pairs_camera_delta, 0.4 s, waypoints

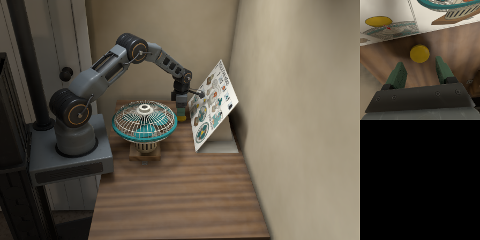R 2 -52 1569, -5 83 56, 5 56 -83, 66. Base. Camera 901, 5 -83 -56

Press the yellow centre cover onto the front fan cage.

position x=+4 y=+12 z=+8
